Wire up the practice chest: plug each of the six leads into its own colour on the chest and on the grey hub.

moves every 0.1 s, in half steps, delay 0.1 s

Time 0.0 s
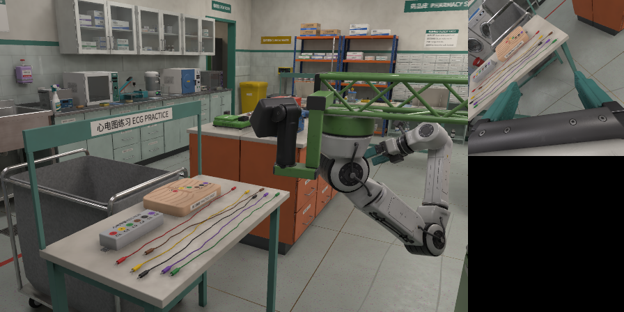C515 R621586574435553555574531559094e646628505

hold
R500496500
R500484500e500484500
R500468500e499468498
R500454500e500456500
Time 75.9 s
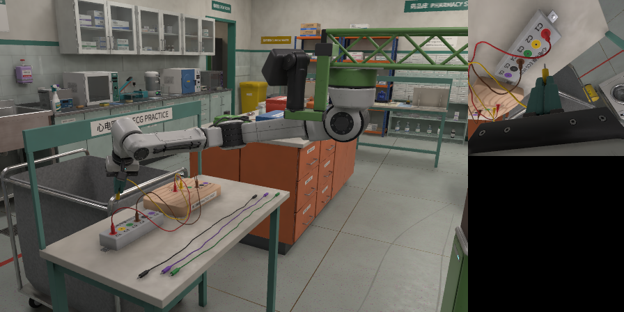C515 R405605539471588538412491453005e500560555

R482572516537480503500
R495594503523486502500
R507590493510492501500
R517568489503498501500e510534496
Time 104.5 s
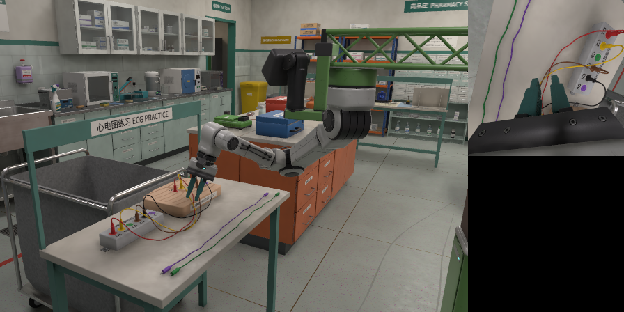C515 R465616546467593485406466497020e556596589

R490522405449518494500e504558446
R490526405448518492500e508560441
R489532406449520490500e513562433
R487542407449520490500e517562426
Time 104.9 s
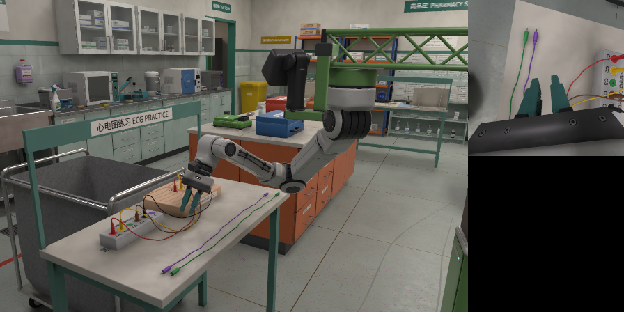C515 R463621523467582453406477525020e556611574

R486556417453522489500e525560423
R487570433462522488500
R487568452472518489500
R489556471484512493500
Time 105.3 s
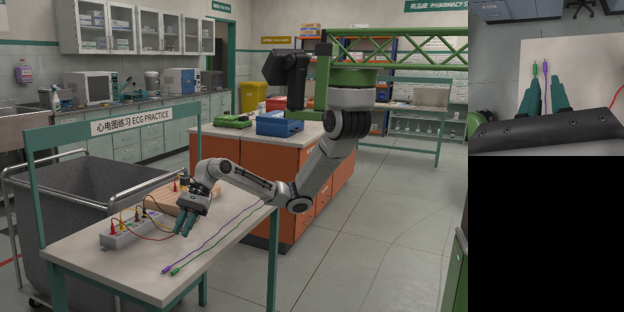C515 R460632508465568436410494542020e560620562

R494536487493506497500
R497516495
hold
hold
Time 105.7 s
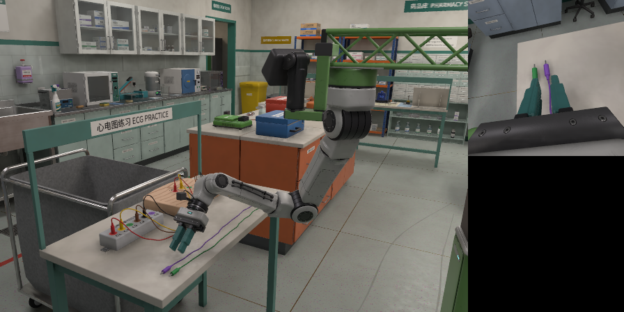C515 R458641504464564433412500548020e562624555

hold
R493514485
R485528472
R483534468500502500500e490502487
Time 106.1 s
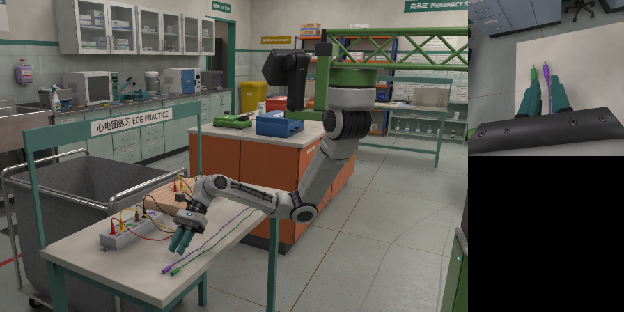C515 R457644501464564433412500547020e561624554

R485532476e492502491
R489526483e496502493
R495520489
R498510497
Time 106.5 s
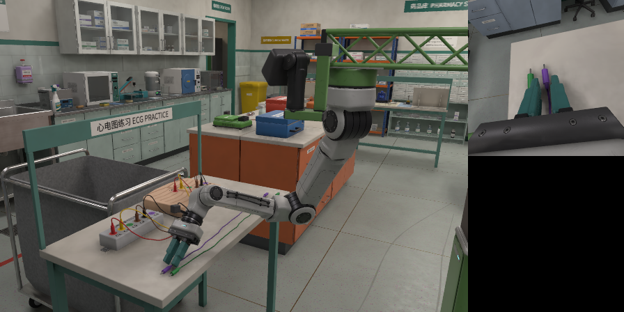C515 R454649498463564433412500548020e560624553

hold
hold
R500502500500500500480
hold
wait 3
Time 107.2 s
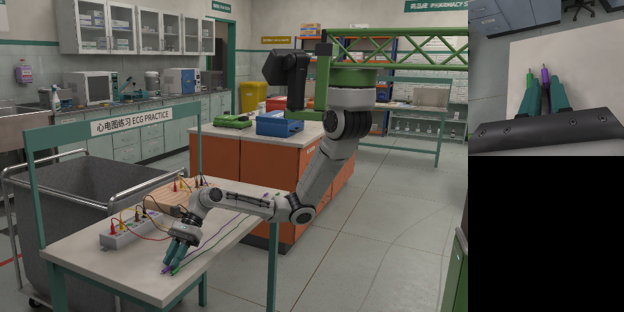C515 R454649498463564433412500548011e560624552

hold
hold
hold
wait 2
R501476506501500502500
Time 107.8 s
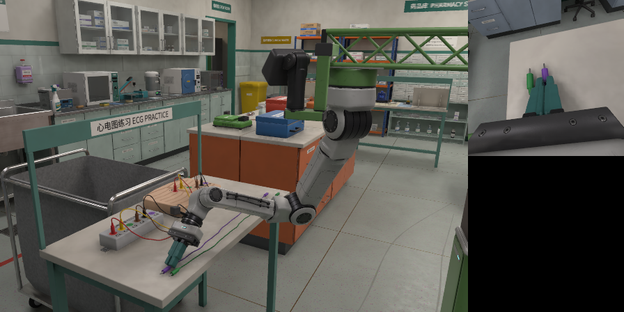C515 R454649497463564433412500548005e560624552

R503448517506498501500
R498420532517492501500e466464554
R492406540529484501500e436438580
R485398552539478502500e416414588
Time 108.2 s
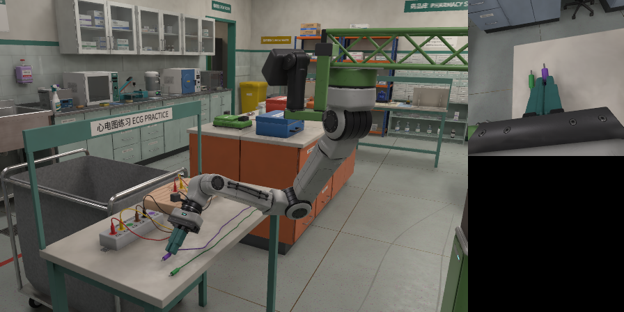C515 R454638502465569437411495545005e557621557

R479396558544474503500e409398580
R472402569547472504500e412386571
R469414578549474503500e421384559
R462432587549474503500e432390547
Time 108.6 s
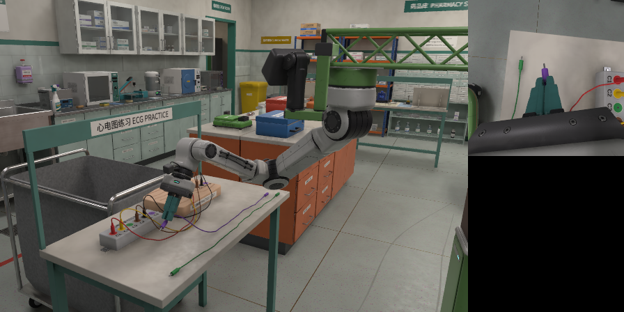C515 R448615518474588461404481521005e535595577

R459450589550474504500e443400533
R455466594550474504500e455410523
R455478594550474504500
R455486594549474503500
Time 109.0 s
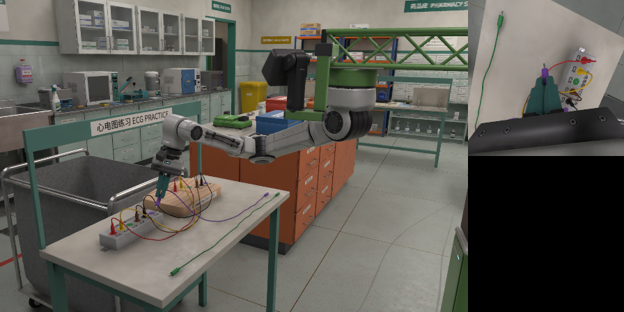C515 R439607537476597489403476494005e525576583

R456488591550474502500
R456490591550474504500e478440507
R456492589550474504500
R457494590550474504500
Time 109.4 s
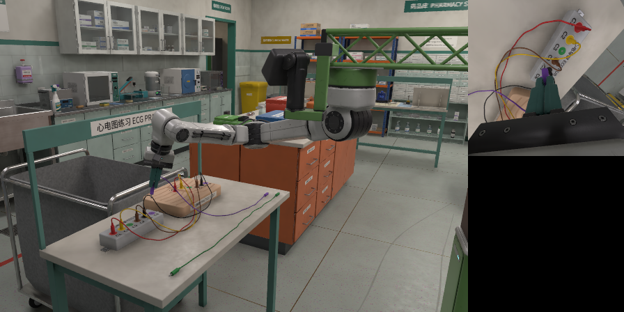C515 R431605554474595516407480470005e521566583

R458498587550474504500
R462512583550474504500
R466534571547474504500e501494502
R479570542535480504500e501522494
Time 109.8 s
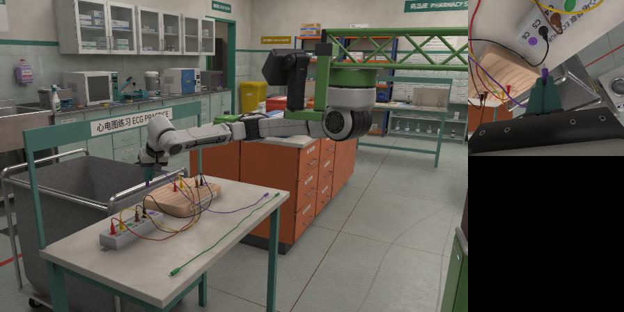C515 R421607573466582545416495446005e519560584

R492596514523488502500e503546486
R507596496510494501500e506552487
R516574488e510540494
R524544485e514526503
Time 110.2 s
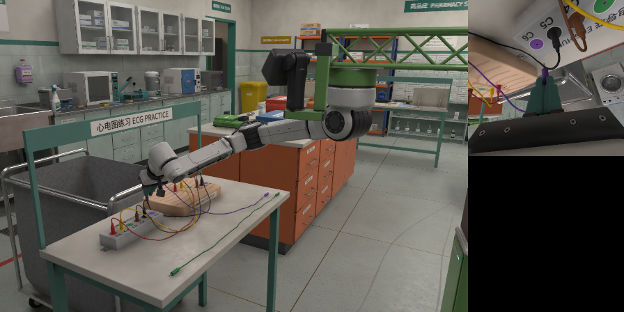C515 R421623575462577552419500441005e519566581

R525522484
R518508491
hold
hold
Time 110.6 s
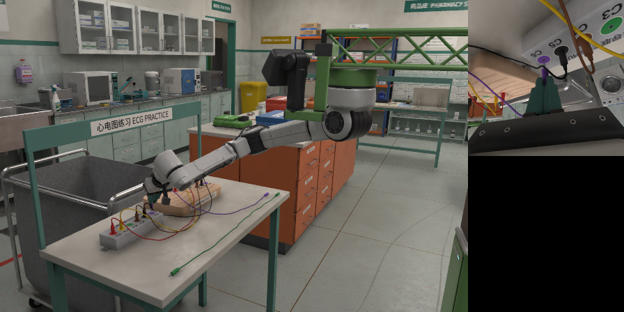C515 R425628573462577552419500441005e522570582

hold
hold
R496484500
R492466503
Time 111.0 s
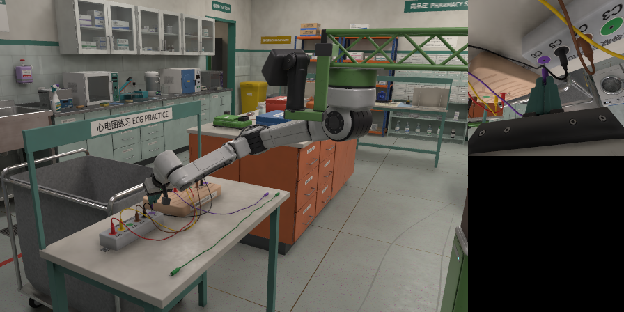C515 R425628573462577552419500441005e522571582

R493452504
R495448503e498472508
R498454501e498472508
R500464500e499480506
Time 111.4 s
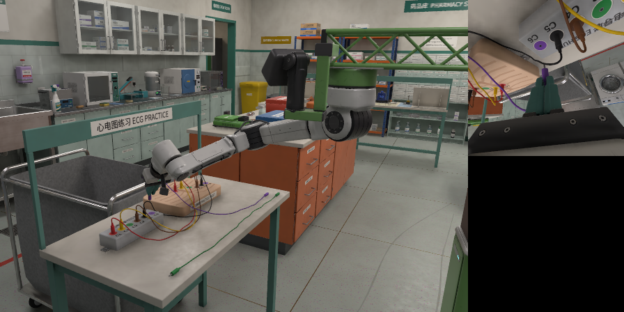C515 R424617574462577551419500441005e521565584

Re499490503
R500494500
hold
hold
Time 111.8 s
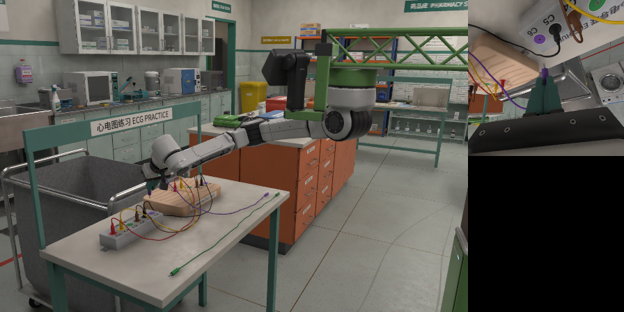C515 R424615573462577551419500441005e521564584

hold
R515506493
R528516485
R527536486
R515550493
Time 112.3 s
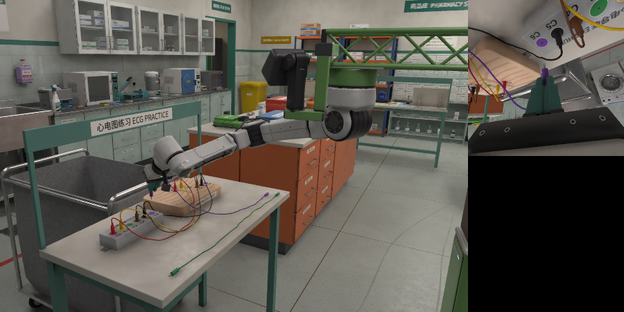C515 R427617572462577551419500441005e523567585

R500550500e499520491
R490540504
R484526508
R484514508
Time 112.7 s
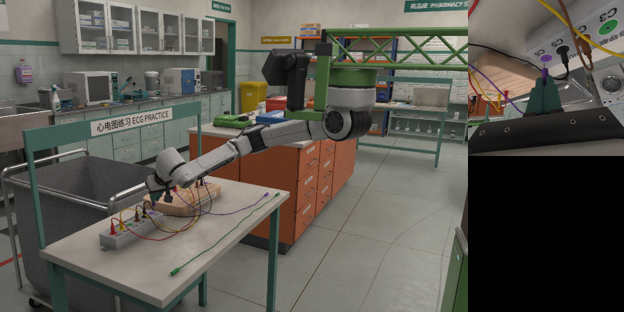C515 R427626572462577552419500441005e523570583

R489504505
hold
R500498500501500502500
hold
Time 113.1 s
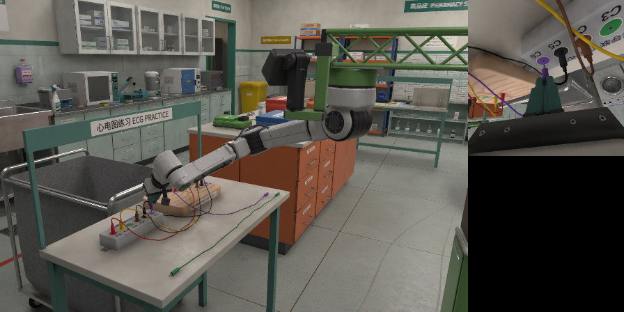C515 R425628573462577552419500441005e522571582

hold
R501502502501500497500
R501506502502500496500
R500508500502500496500
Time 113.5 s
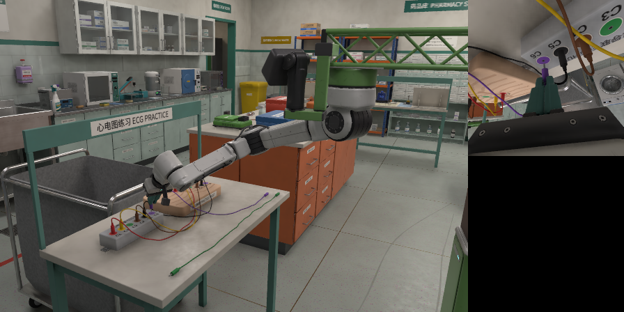C515 R425629573463577552419501441005e521571582

R500510500
R500512500
R502512499
R502508499
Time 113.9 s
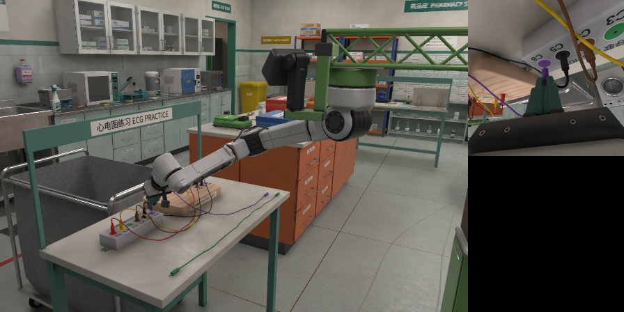C515 R425631573464577553419502441005e521572581

hold
hold
R502510499
R502516499
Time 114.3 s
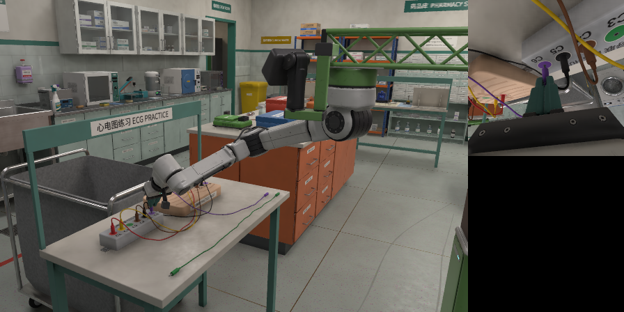C515 R425631573463576553419502441005e521572581

R503520501
R504520500e502504499
R504524500e502504499
R504524500e501506497
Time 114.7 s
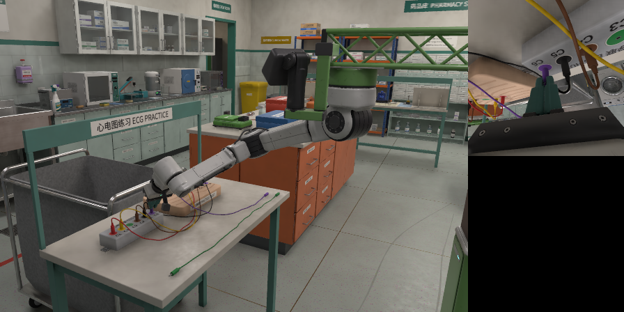C515 R425633573463576553419502441005e521573580

hold
R504524500
hold
hold
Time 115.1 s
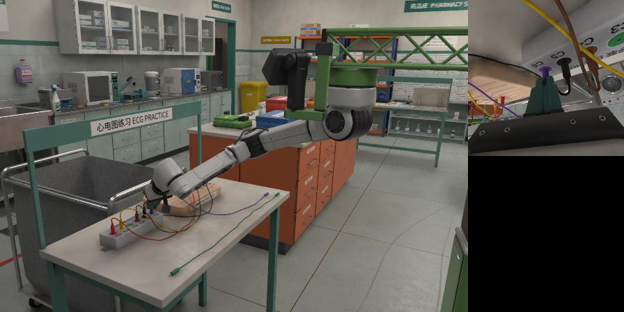C515 R425633573462575554419502441005e521573580

R503514501
R502506499
R500500500
R500498500
R498496501
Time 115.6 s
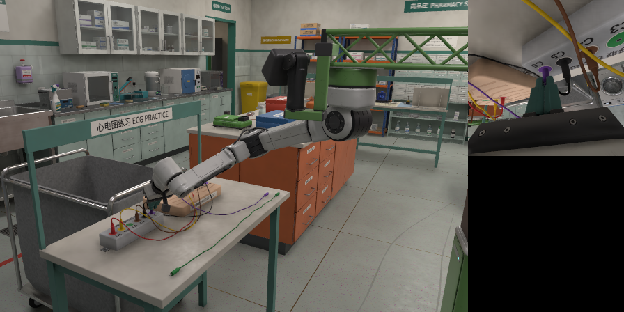C515 R425633573463576553419502441005e521573580

hold
hold
hold
R500496500501500502510
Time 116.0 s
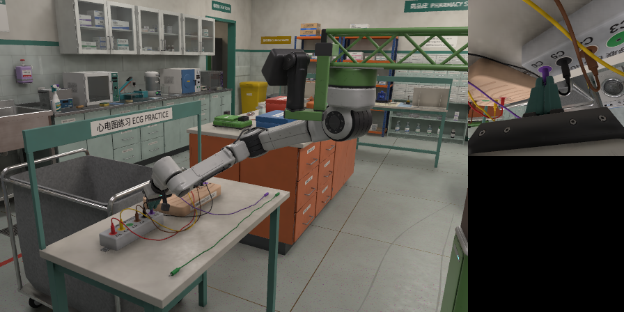C515 R425633573464577552419502441005e521573580

R500496500501500502509
hold
hold
hold
hold
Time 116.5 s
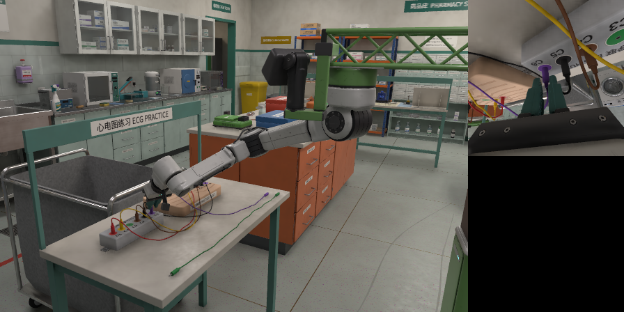C515 R425633573463577553419502441014e521573580

R506488494
R511466484
R518440477499494491500e498464515
R529418470499482479500e499442524
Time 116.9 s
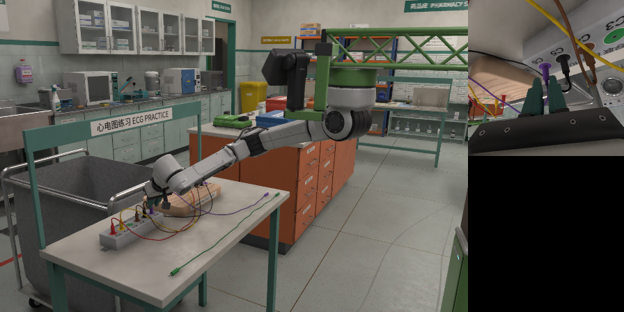C515 R426628571463577553420502441014e521569582

R547412480495472470500e515432540
R569424502492464465500e538438554
R585448530491458466500e569444570
R594476552487456468500
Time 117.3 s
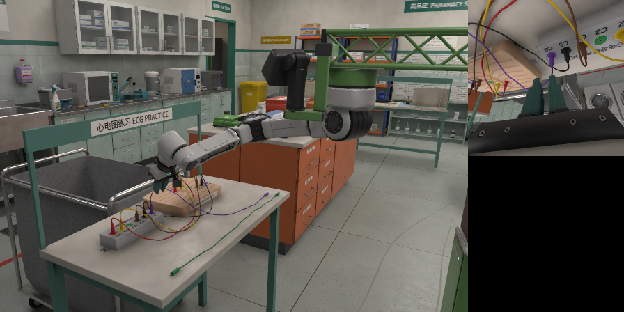C515 R437612569470585542436515424014e529557593

R599494568488454472503
R601502571491452478500e618478565
R602504573495450484500e625474557
R599506572500452488500
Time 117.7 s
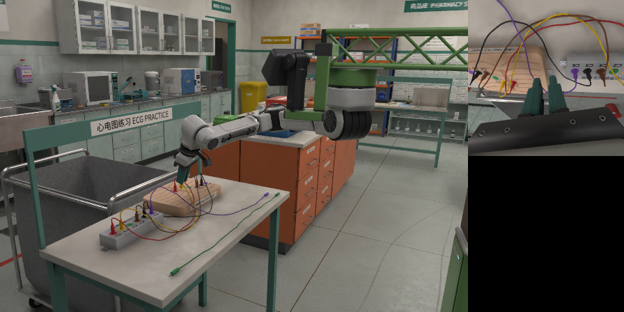C515 R458610582474593527469518407014e553551606

R600506574505452490505
R599508572509452488500
R600508574516454483500e601462515
R600512574520456478500e585452508
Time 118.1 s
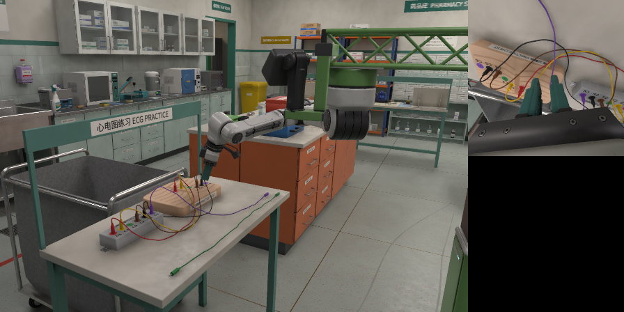C515 R476612596473594522500522403019e573548611

R598514571523460472500e566450504
R591516566524464466500e539454499
R583516561525470461500e516450499
R579518559523474457500
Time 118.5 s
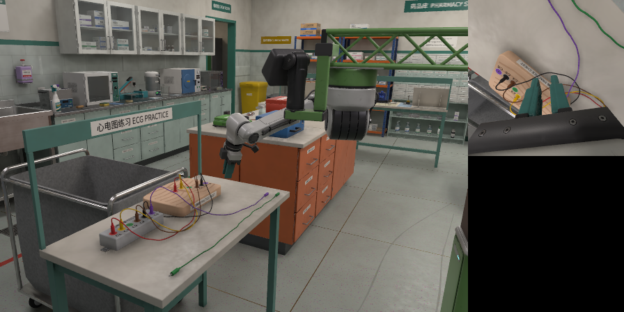C515 R497615610484594530533533412019e587539612

R574518555522476456500
R571522550523478453500
R568522549523480453500
R568522552520480452500
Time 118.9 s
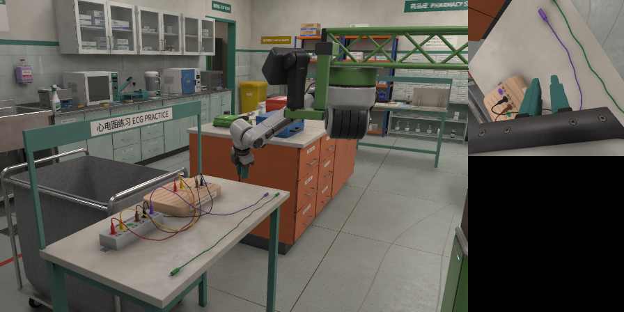C515 R514619623510588546562531428019e584530612

R567530550519480451500e461496498
R564540550519480451500e468520501
R555552546516478454500e492568505
R543566542512476459500
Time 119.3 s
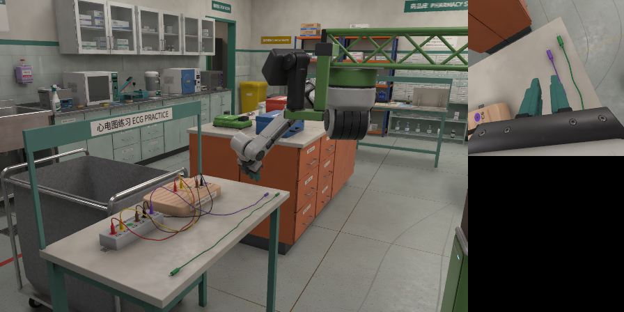C515 R526625633528576558578517440019e579531612

R530568533507480470500e500590500
R515554521504488481500e508576497
R510536513502494492500
R503516505
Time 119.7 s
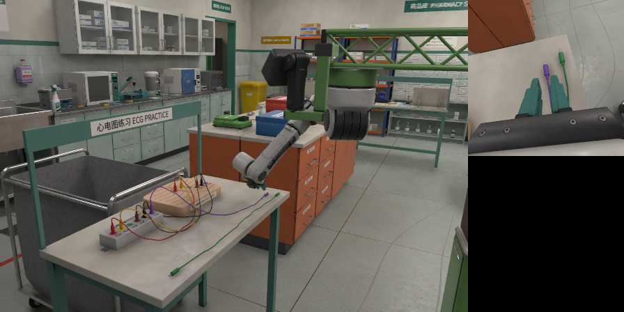C515 R533638640536565567588501452019e579548612

hold
hold
hold
R507514515e515522498
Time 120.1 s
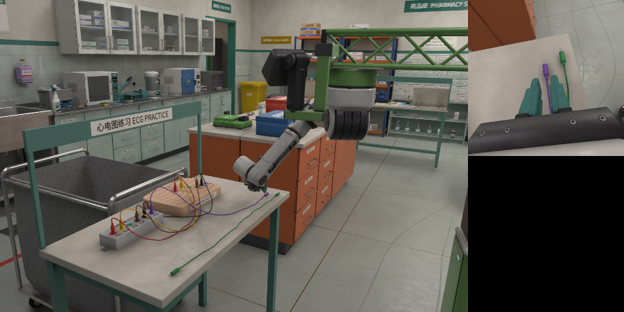C515 R534640641536564568588500453019e579550612

R514528529e530542495
R517536532e535554492
R514532527e530550491
R510526520e522542491
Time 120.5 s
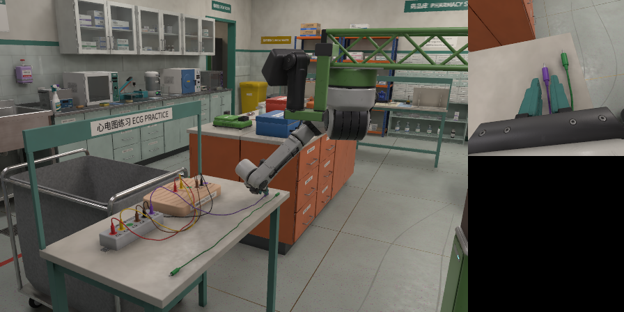C515 R537647647536564568588500453019e585560610

R506520510500500500500e516530492
R502510503
hold
hold
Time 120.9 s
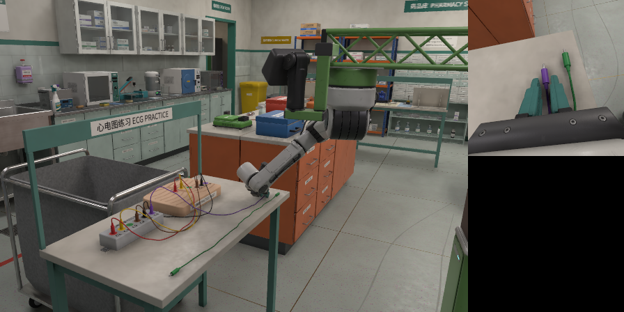C515 R537649648536564568588500453019e587564609

R501502502500500500481
hold
hold
hold
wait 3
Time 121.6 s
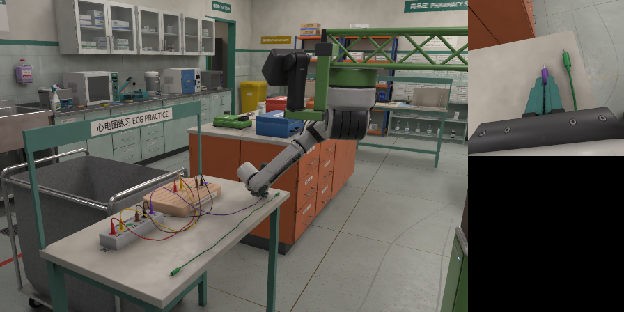C515 R537649648536564568588500453005e587564609

hold
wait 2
R496478493498500501500
R488450489496502505500
R476424491491510515500
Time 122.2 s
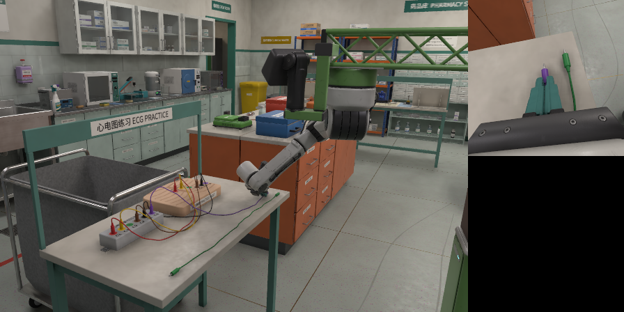C515 R537647648536565567588500453005e587563610

R465412496485518528500
R455406500480524536500
R450408503478526540500
R442414505476526541500e515470502
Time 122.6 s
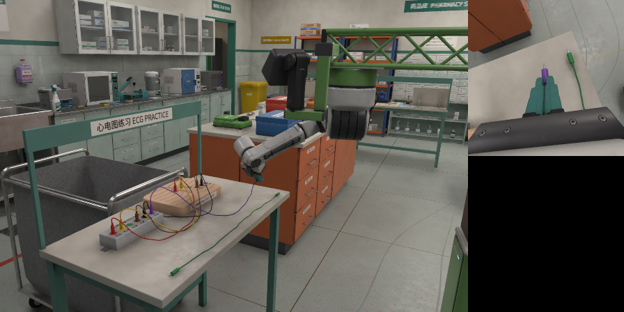C515 R528626647527581552578513438005e593553611

R437420509475526544500e504480502
R431430510475528544500e492488503
R427442515477528543500
R421456516477526543500
